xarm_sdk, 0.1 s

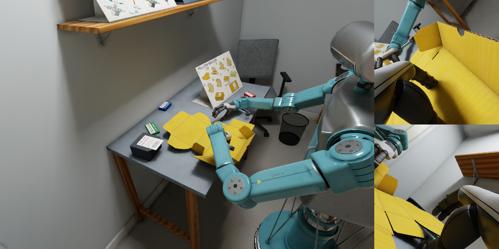R 627 -186 38, 38 71 -58, 27 52 81, 51, tips 15 15 124, 22 81 126, 4 81 125. L 500 22 15, 11 -3 -99, 4 100 -3, 95, tips 14 11 123, 21 -99 126, 4 -101 125. Base. Camera 239 736 734, 44 -67 -60, -85 -52 -5
right.set_servo_cartesian([626.6, -185.7, 38.0, 125.8, 0.2, 152.0])
right.set_gripper_position(452)
right.move_thumb(15.0, 14.6, 124.3)
right.move_index(21.5, 80.5, 125.9)
right.move_middle(4.3, 80.7, 124.9)
left.set_servo_cartesian([500.3, 22.4, 14.9, -178.5, 6.3, 178.1])
left.set_gripper_position(844)
left.move_thumb(14.4, 10.5, 123.4)
left.move_index(20.7, -99.0, 126.3)
left.move_middle(4.0, -100.5, 125.0)
base.move(0.0, 0.0, 0.0)

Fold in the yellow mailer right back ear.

right.set_servo_cartesian([625.5, -176.0, 41.5, 127.0, 0.1, 152.0])
right.set_gripper_position(458)
right.move_thumb(14.9, 13.7, 124.4)
right.move_middle(4.3, 79.9, 125.5)
left.set_servo_cartesian([500.1, 24.5, 5.9, -178.5, 5.9, 178.0])
left.set_gripper_position(815)
left.move_thumb(15.5, 6.9, 124.5)
left.move_index(21.1, -101.1, 125.3)
left.move_middle(4.1, -101.4, 125.3)
base.move(-0.1, -0.1, 0.0)
